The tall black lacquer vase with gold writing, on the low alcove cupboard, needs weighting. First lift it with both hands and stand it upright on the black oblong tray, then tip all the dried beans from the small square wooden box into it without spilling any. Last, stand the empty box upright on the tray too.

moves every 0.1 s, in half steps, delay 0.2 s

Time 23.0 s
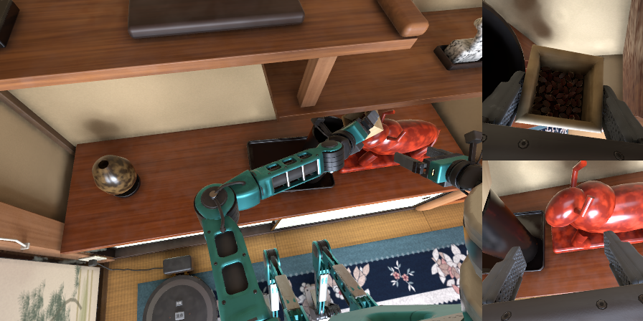C564 R628656332486568572598500520094e698611253 L591648354566532568540409504086e490627281

L492502499478502475500
L492502499478502477500
L490502501478502477500
L489500506478502477500
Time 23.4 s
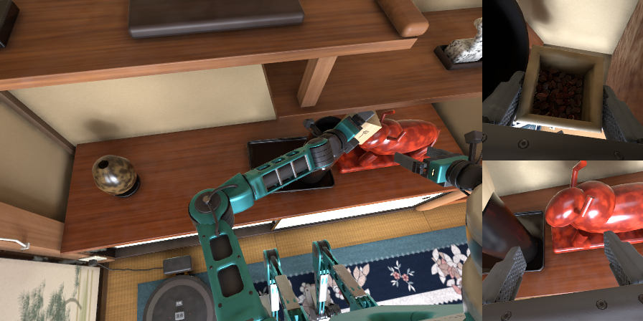C564 R628656332486568572598500520094e698610253 L589649353572530562525405517086e488628279

L489498508478502475500
L487496506482502472500
L484496504487502470500
L484496504489502469500
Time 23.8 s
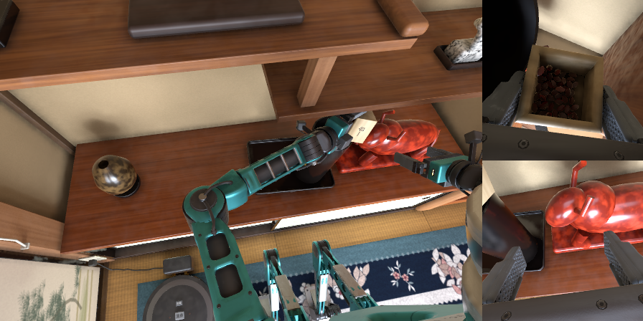C564 R628656332486568572598500520094e698610253 L586648355580522556503406533086e485624280

L485494506489500469500
L485490506489500469500
L484490504489500469500e495508497
L484488504491500469500e497514494
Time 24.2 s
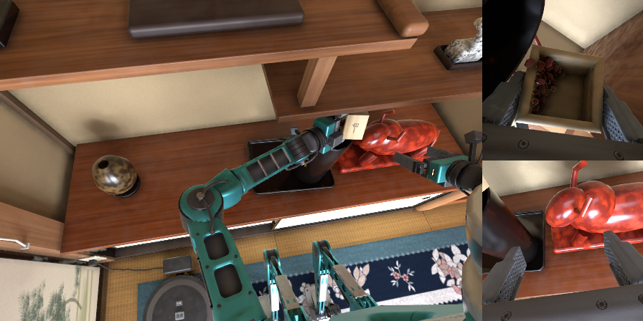C564 R628656332486568572598500520094e698610253 L583647356583507555481410540086e483623279

L486492504491502469500e501516496
L484490504489502467500e504512497
L484490504489502469500e504514497
L485488506491502469500
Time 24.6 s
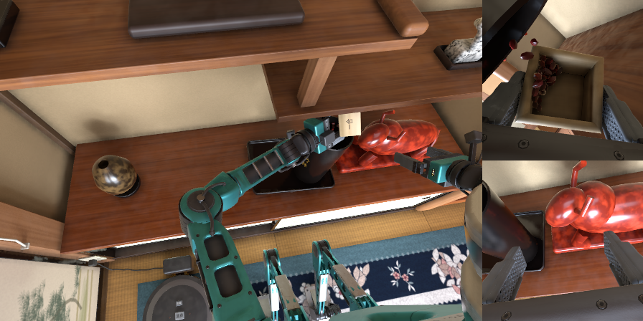C564 R628656332486568572598500520094e698610253 L579644357583490554461421547086e483626278

L487490506491504469500
L486490504492504471500
L486490502492504473500
L488492504494506477500
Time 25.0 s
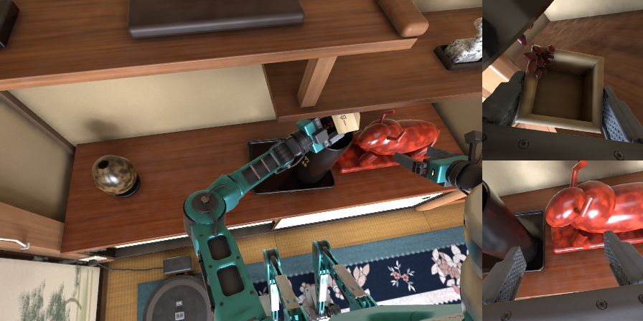C564 R628656332486568572598500520094e698610253 L576642358581477553447433552086e485629278

L492494503497504480500
L496496501498502488500
hold
hold
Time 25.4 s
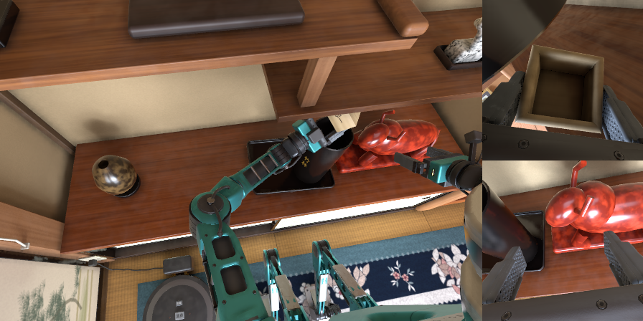C564 R628656332486568572598500520094e698610253 L574641358579466551439443555086e487631278

hold
hold
hold
hold
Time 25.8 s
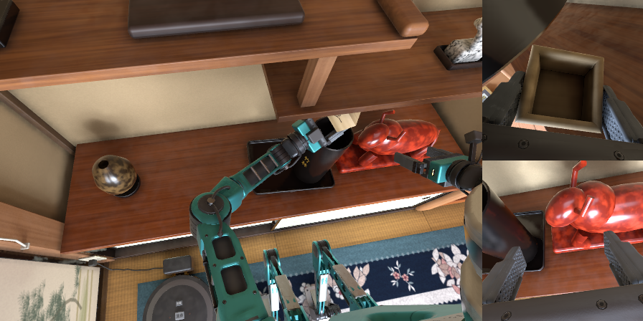C564 R628656332486568572598500520094e698610253 L574641358579466551439443555086e487631278

hold
L483502478509492505500
L461504453518484511500
L444506436525476519500
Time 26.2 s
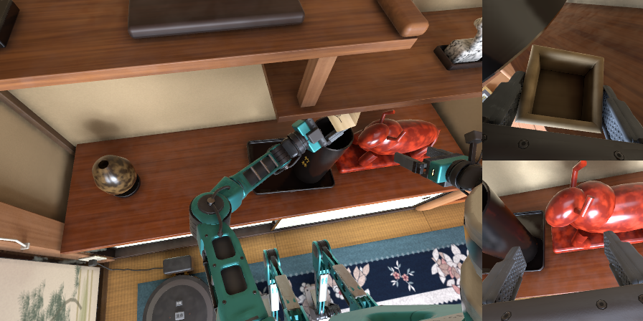C564 R628656332486568572598500520094e698610253 L572641355578466553439439550086e485632277

L441504430528472524500
L438504426528468528500
L439506428527466530500
L442514434525466533500
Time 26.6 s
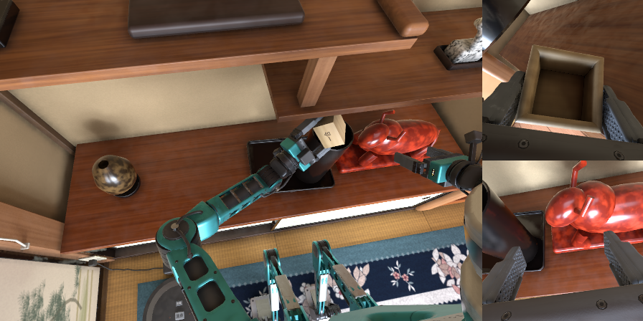C564 R628656332486568572598500520094e698610253 L560642341572469562443422527086e467639261

L449522441523466535500
L459542454520466537500
L469564468516468542500
L477586483515474544500
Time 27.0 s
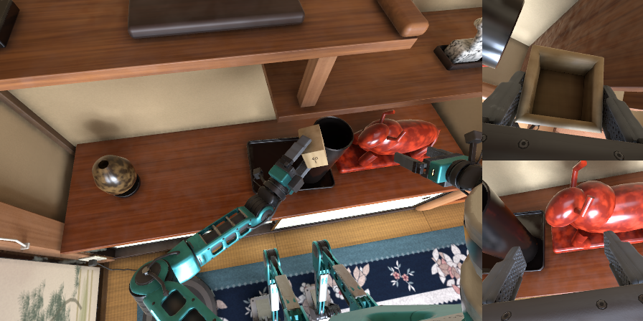C564 R628656332486568572598500520094e698610253 L548650327560478577467406499086e459647241

L485598496511478547500
L491602507508484551500
L492598517502488552500
L494590525498494553500
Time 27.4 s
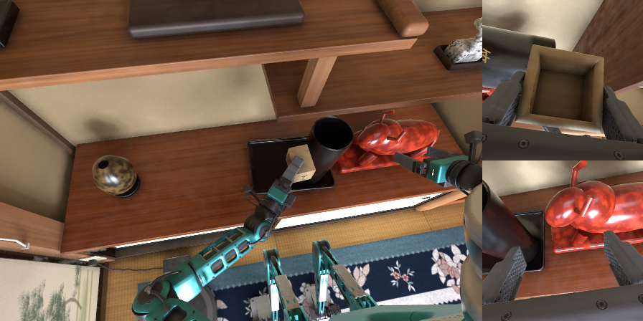C564 R628656332486568572598500520094e698610253 L545671327553494585505401490086e462653235

L492582527496498555500
L490572530496502555500
L492566527494504553500e500466557
L492560527494506553500e498452571
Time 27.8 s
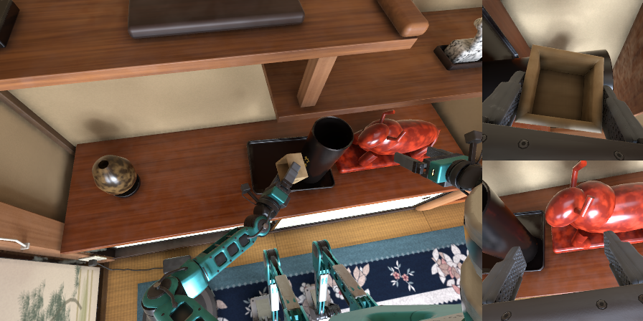C564 R628656332486568572598500520094e698610253 L543689333550518585544410493086e464654239

L488556526492508554500
L485552524492510554500
L485548524494510553500
L485546522496510551500
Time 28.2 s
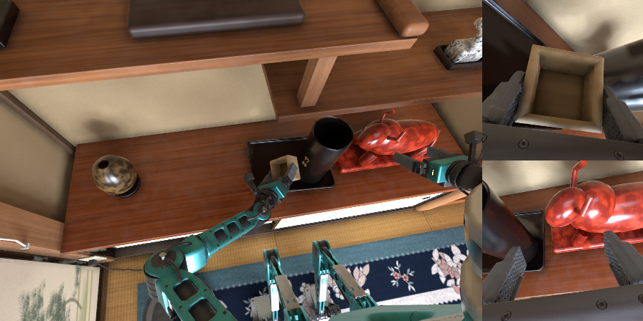C564 R628656332486568572598500520094e698610253 L541700338544539581572431494086e465643255

L485544522496512551500
L485544522496512553500
L485546520498514553500
L487550520497514549500
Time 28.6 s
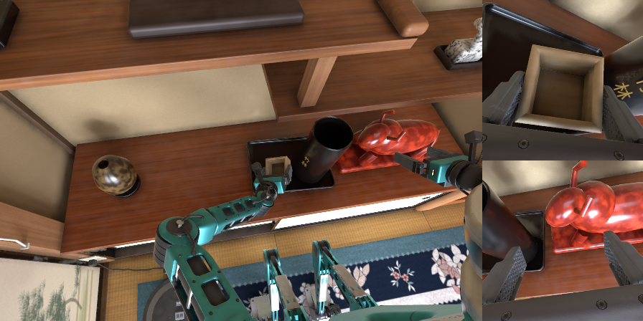C564 R628656332486568572598500520094e698610253 L538710343532557575593464489086e473632269

L489554518494514543500
L494554515493512533500e556506524
L498550510495508523500e541524506
L501538504498504512500e524530496
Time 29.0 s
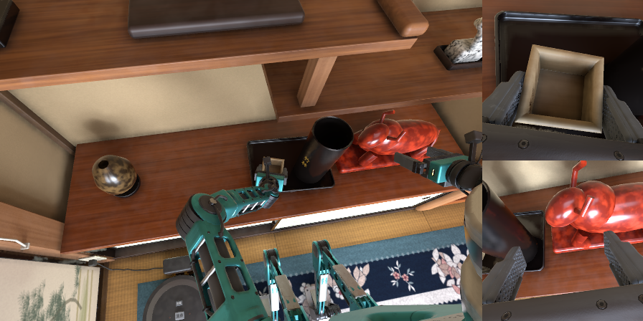C564 R628656332486568572598500520094e698610253 L535722347519569570598495479086e485630278

L502524502499502504510e511524494
L502512500e503514495
hold
L500502500
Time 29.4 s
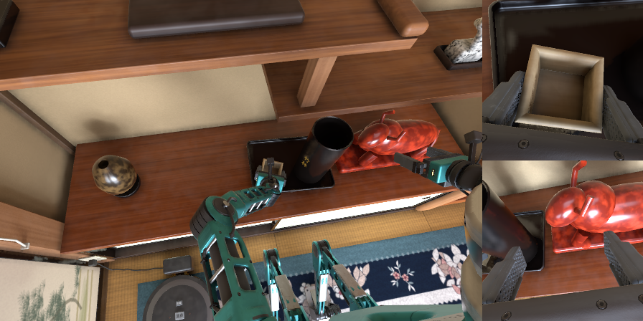C564 R628656332486568572598500520094e698610253 L535728348516571569597500477092e489635277

hold
L500500500
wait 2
L495480481
L490460461
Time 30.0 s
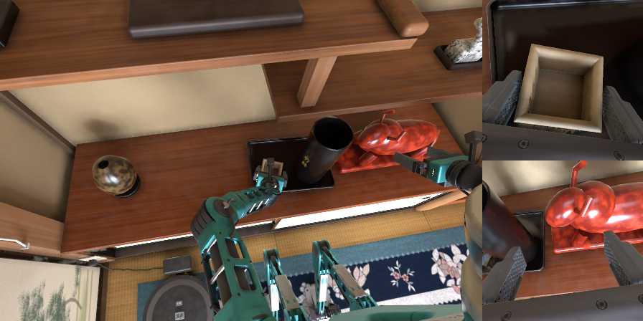C564 R628656332486568572598500520094e698610253 L535728348516571569597500477094e489635277

L486444445e437464487
L485432440e430464478
L490426449e443460482
L501426465
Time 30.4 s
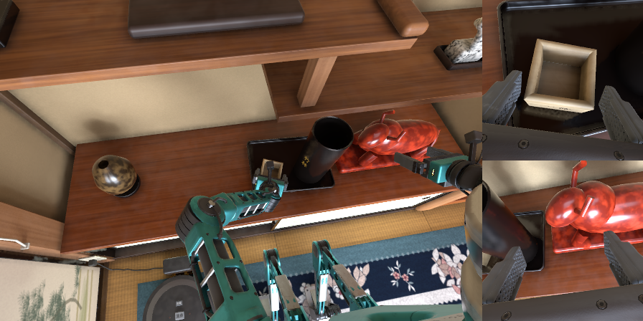C564 R628656332486568572598500520094e698610253 L533716337516571569597500477094e476627274

L505438479
L504456485
L501478492
hold
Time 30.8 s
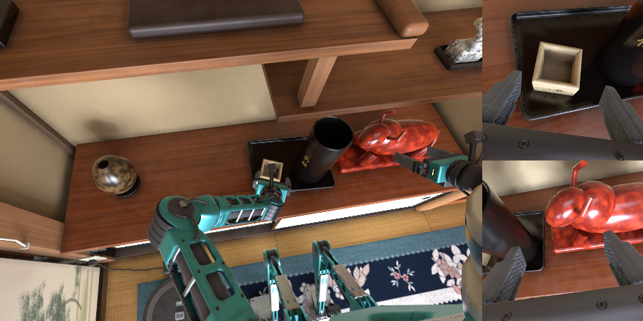C564 R628656332486568572598500520094e698610253 L533703331516571569597500477094e470619272

L500498502
hold
hold
hold
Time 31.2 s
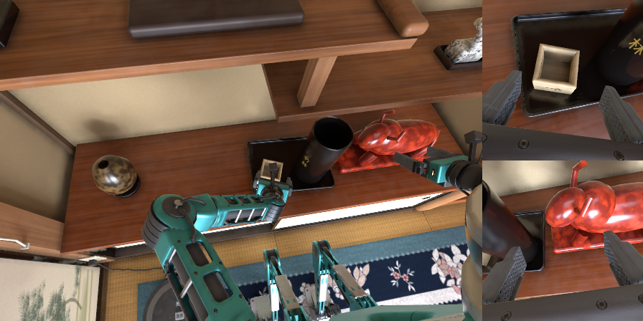C564 R628656332486568572598500520094e698610253 L533701331516571569597500477094e469618272

hold
hold
hold
hold
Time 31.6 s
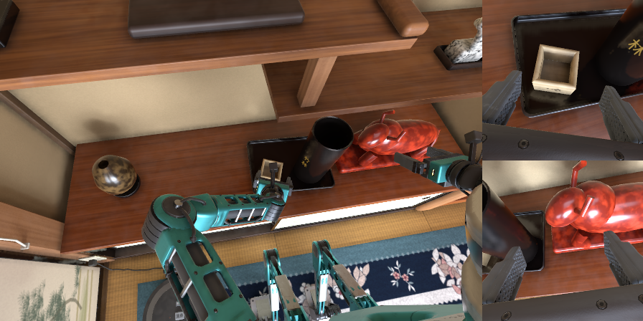C564 R628656332486568572598500520094e698610253 L533701331516571569597500477094e469618273

hold
hold
hold
hold
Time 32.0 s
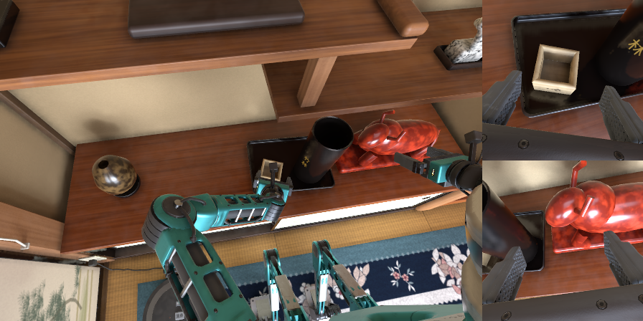C564 R628656332486568572598500520094e698610253 L533701331516571569597500477094e469618273

done
